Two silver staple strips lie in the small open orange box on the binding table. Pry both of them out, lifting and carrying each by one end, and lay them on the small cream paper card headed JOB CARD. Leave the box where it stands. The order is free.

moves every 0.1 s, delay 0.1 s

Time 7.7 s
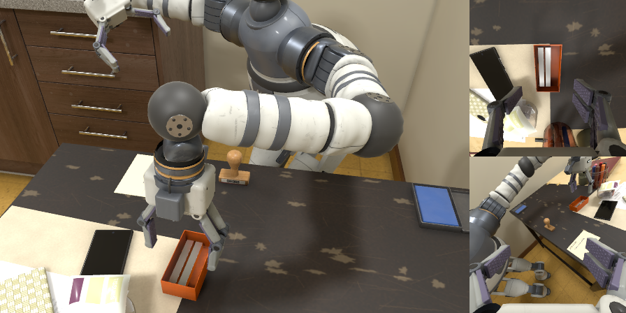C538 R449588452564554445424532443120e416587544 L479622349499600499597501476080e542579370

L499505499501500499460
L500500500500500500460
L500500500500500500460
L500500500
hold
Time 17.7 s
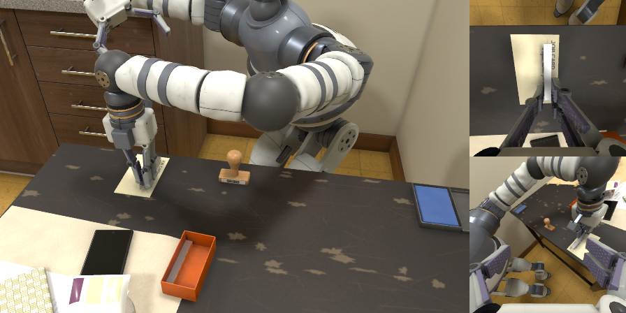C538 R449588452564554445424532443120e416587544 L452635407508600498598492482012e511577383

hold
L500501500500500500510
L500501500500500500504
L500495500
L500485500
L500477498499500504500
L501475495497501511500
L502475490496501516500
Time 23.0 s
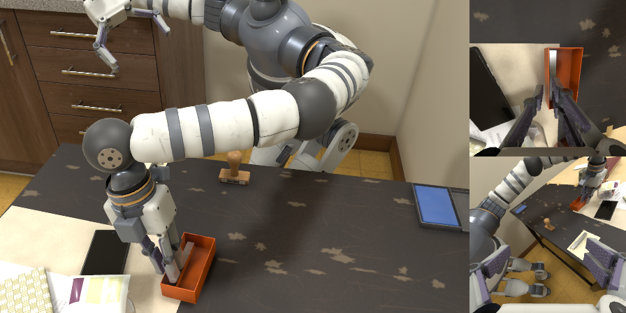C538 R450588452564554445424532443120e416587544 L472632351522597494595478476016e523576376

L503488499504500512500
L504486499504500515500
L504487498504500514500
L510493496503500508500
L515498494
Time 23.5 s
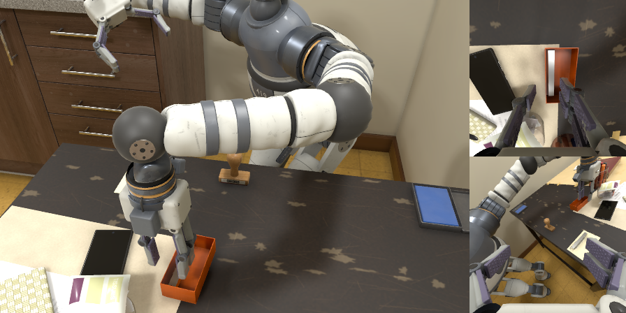C538 R449588452564554445424532443120e416587544 L474626350501600499597499475042e538574372

L518501493
L517503494
L511508496
L504513498
L500514500
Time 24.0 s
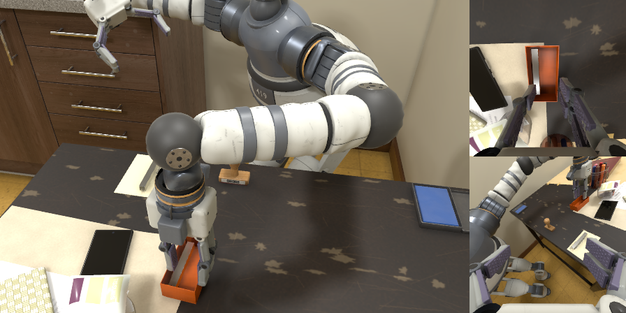C538 R450588452564554445424532443120e416587544 L482629348500600500597500475042e545576371

L500511500
L500507500
L500504500
L501502501
L502501501
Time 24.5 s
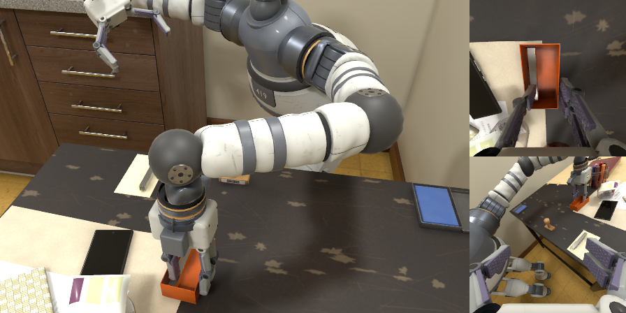C538 R449588452564554445424532443120e416587544 L482633348500600500597500475042e545577370

L502501501
hold
hold
L500501500500500500482
hold
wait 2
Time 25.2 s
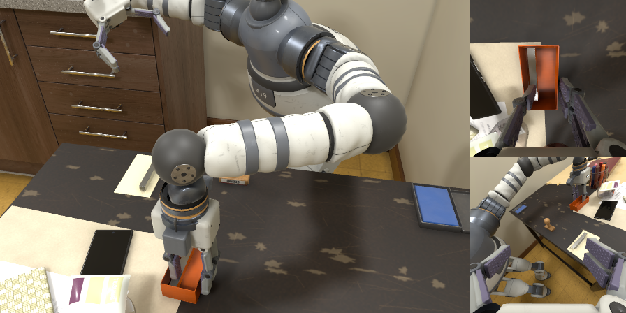C538 R450588452564554445424532443120e416587544 L482633348500600500597500476042e546577370

hold
hold
L500500500
L501497500
L501493500
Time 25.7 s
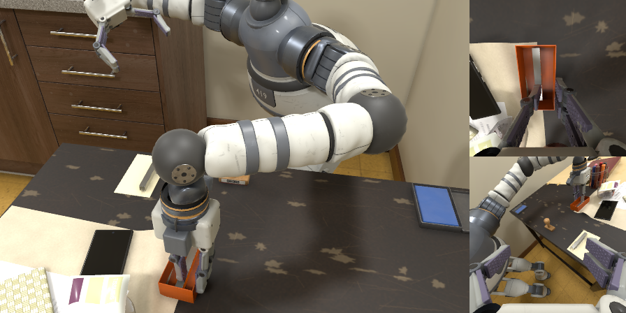C538 R449588452564554445424532443120e416587544 L482633348500600500597500476024e546577370

L500485499
L498481498e496495502
L491486498e488498502
L484495499
L487500499
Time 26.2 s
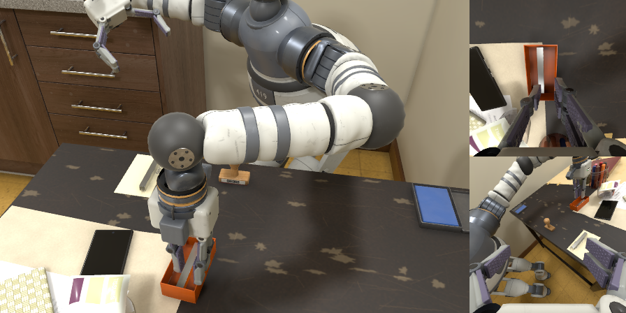C538 R450588452564554445424532443120e416587544 L481626347500600500597500475024e544575371

hold
hold
hold
L499500500500500500491
hold
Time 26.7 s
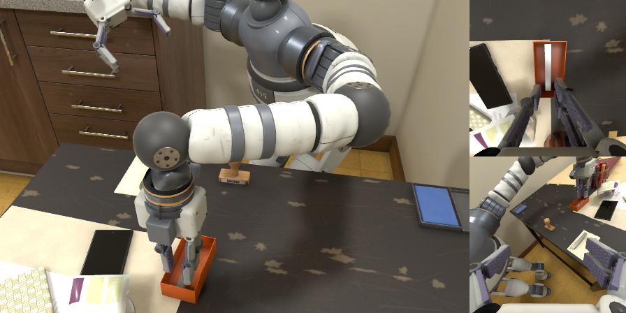C538 R449588452564554445424532443120e416587544 L478626347500600500597500476024e540575372

hold
hold
L501500500
hold
L501501500
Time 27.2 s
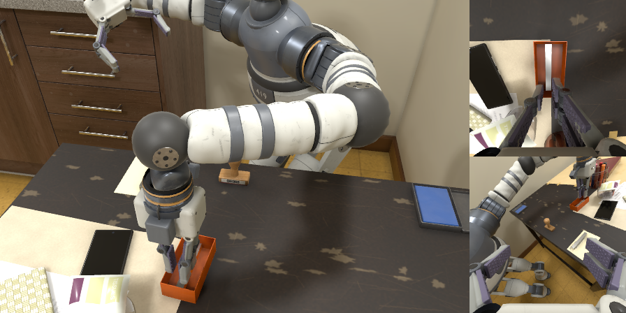C538 R449588452564554445424532443120e416587544 L478626347500600500597500476015e540575372

L501510500
L501519500
L500520500
L500515500
L500508501
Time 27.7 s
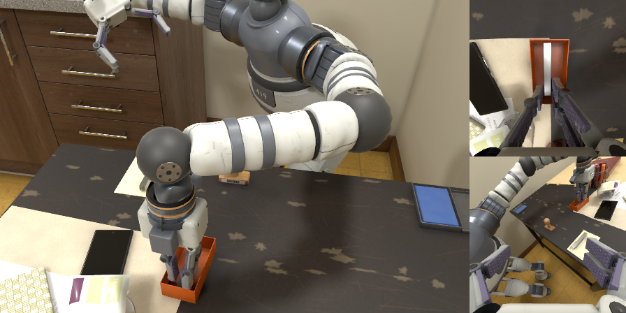C538 R449588452564554445424532443120e416587544 L478633347500600500597500476015e541577371

hold
hold
hold
L500500500500501500494
hold
L500500500500500500500
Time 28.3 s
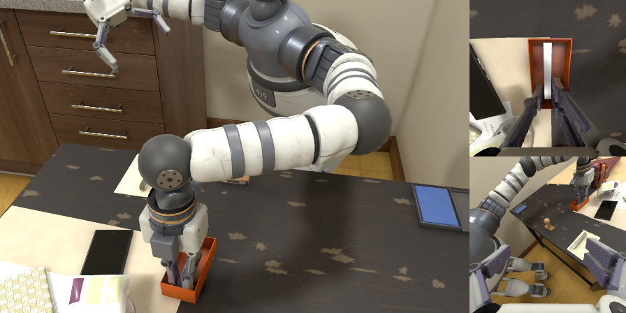C538 R449588452564554445424532443120e416587544 L478635347500600500597500475015e541578371

hold
L500500500500500500496
hold
L500498500500500500496
L500496500
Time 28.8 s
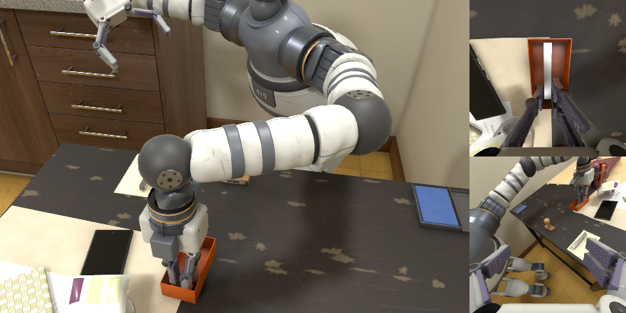C538 R449588452564554445424532443120e416587544 L478635347500600500597500475012e541577371

L500492500
L500487500
L500481500
L500476500
L499475501497500502500
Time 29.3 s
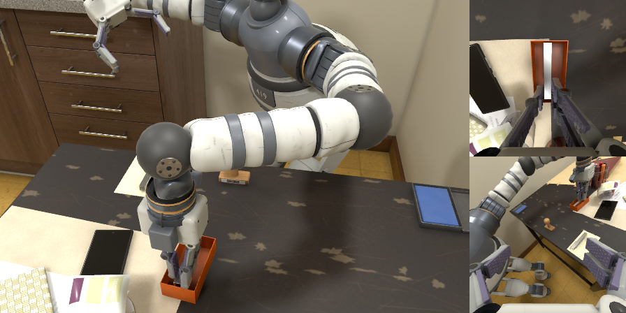C538 R449588452564554445424532443120e416587544 L478628347500600500597500475012e541574372

L497476503492499507500e516493500
L495478507488499511500e523496498
L493480510487500512500
L491481513487500513500
L490483516488500513500
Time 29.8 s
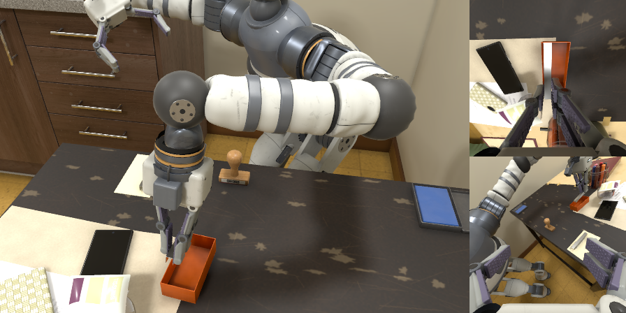C538 R449588452564554445424532443120e416587544 L476616350485597481596510475012e551571372

L489484519489500514500
L487486522490500515500
L484488526492500515500e507506498
L482489531494501516500e501507498
L479492536497501513500e494501499
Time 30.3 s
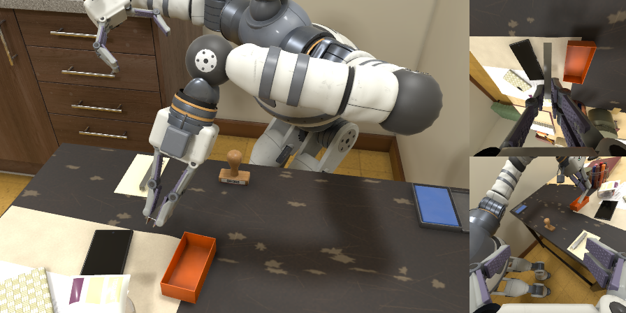C538 R450588452564554445424532443120e416587544 L468608362460584462591530471012e556571372

L477495541503502509500
L475499545507502506500
L476504545508502505500
L477508544509502501500
L480511540512502494500
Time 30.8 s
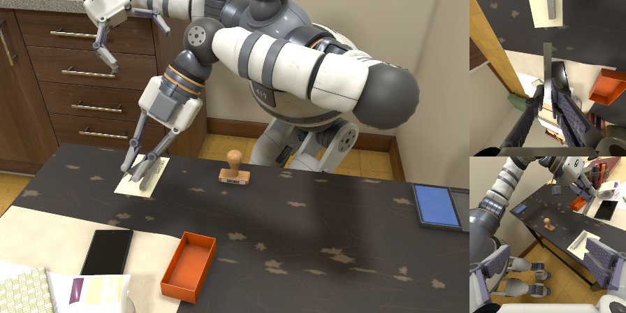C538 R450588452564554445424532443120e416587544 L455607385448579468585545472012e544567374

L483514534513502489500e465497509
L485515529512501486500e464500510
L488516524510500485500e464501512
L490517520508500484500e467499514
L492519518507500484500e468499516
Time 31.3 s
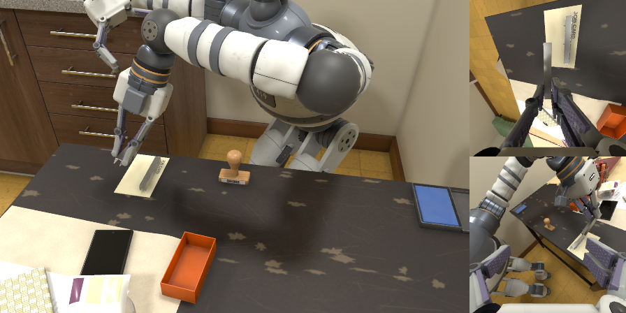C538 R450588452564554445424532443120e416587544 L447615401467594487593530479012e524566380

L494519515507500484500e469503516
L495520512506499483500e469509516
L496521509505499483500
L498517507504500488500
L499508504502500495500
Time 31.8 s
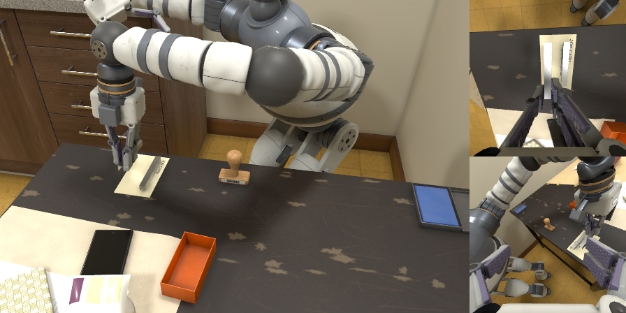C538 R449588452564554445424532443120e416587544 L444624407495600498598505482012e510569387

L500501501500500499500
hold
hold
L500511499
L501521499
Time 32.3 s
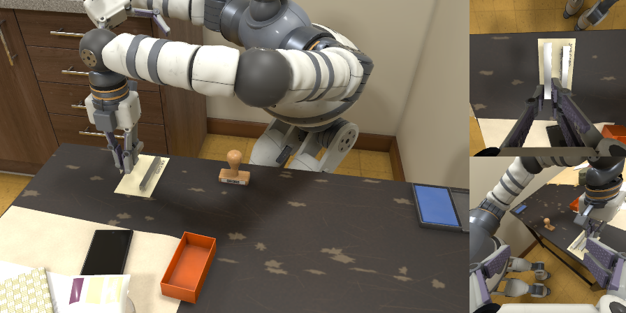C538 R450588452564554445424532443120e416587544 L443628408500600500598500482012e508570388

L500521500
L500513500
L500508500
L500505500
L500503500
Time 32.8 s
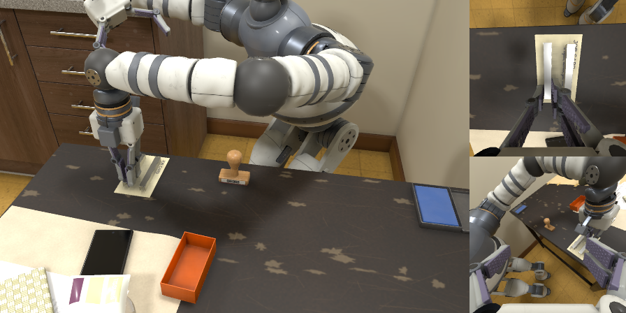C538 R450588452564554445424532443120e416587544 L443635408500600500598500482012e507573387

L500501500
hold
hold
L500501500500500500515
hold
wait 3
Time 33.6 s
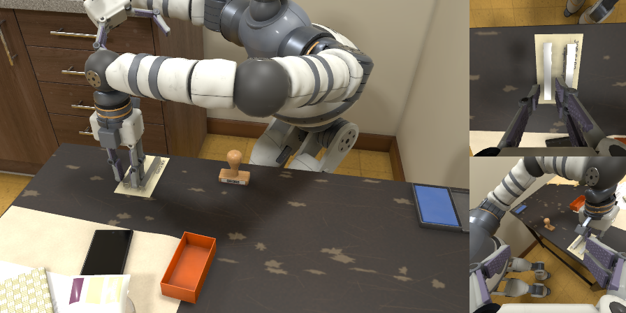C538 R449588452564554445424532443120e416587544 L443635408500600500598500482027e507573387

hold
L500494500
L500484500e501495501
L502475501499500504500e508491497
L506470501497500510500
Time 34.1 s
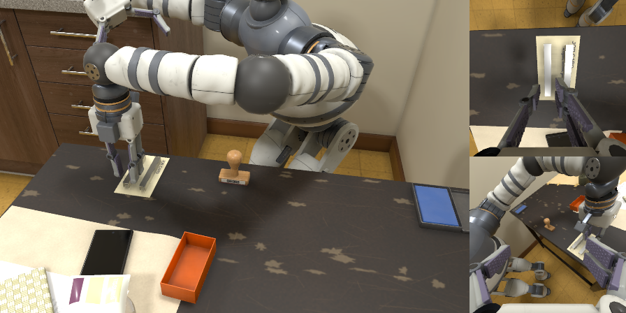C538 R449588452564554445424532443120e416587544 L444629408498600499598502482027e509571387

L510468502496500515500
L513467504496500517500
L514468504495500517500
L515468504495500517500e533488490
L514469504496500516500
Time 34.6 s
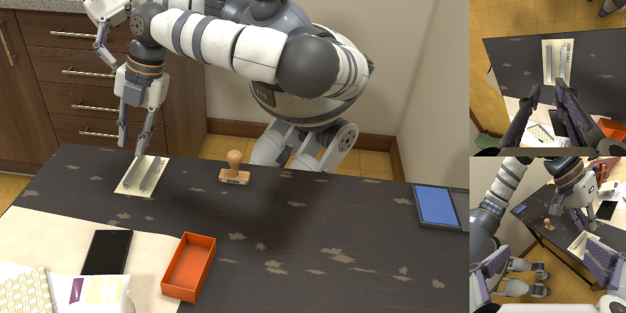C538 R449588452564554445424532443120e416587544 L450612410467594490593530480027e527561381

L513470504496500516500
L509477503497500512500e519498494
L504489501
hold
hold
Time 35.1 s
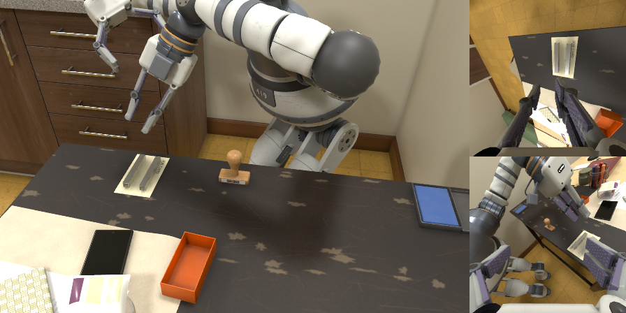C538 R449588452564554445424532443120e416587544 L454602411452586486587545478027e535560379

L500500500500500500500
hold
hold
hold
hold
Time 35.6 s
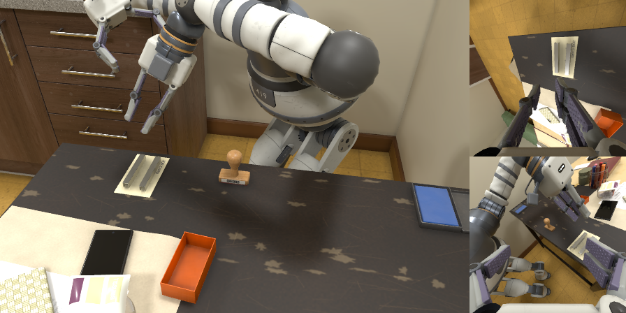C538 R449588452564554445424532443120e416587544 L454602411452586486587545478027e535560379

hold
hold
hold
hold
hold
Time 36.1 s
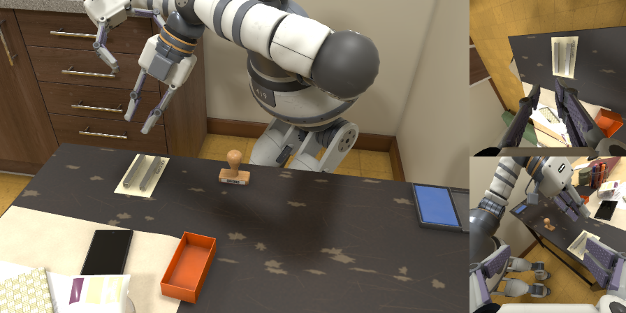C538 R449588452564554445424532443120e416587544 L454602411452586486587545478027e535560379

done
